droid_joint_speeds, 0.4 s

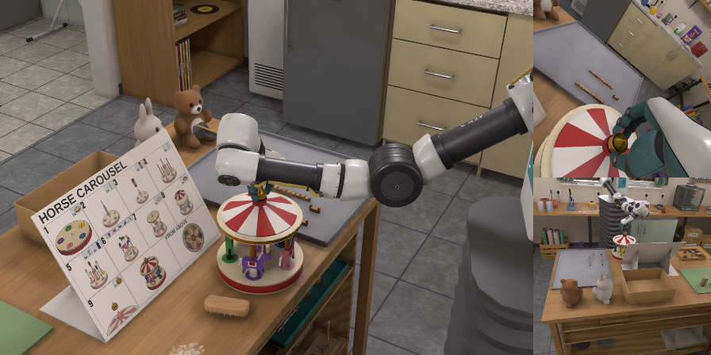R joints 51 -9 47 -41 -111 106, 568 -252 1011, 0 0 -100, -33 -94 0, 22, tips 13 28 124, 25 64 125, 6 65 126, -10 43 56, -22 42 51. Torso joints 455. Base. Camera 305 999 1860, 16 -83 -54, -98 -19 0

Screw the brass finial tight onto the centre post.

[0.01, 0.00, -0.02, 0.00, 0.01, 0.01, 0.56, -0.002, -0.040, 0.003, 0.001, 0.033, 0.002, 0.000, 0.029, 0.002, 0.000, -0.004, 0.011, -0.002, -0.002, 0.008, 0.000, 0.000, 0.000, 0.000]
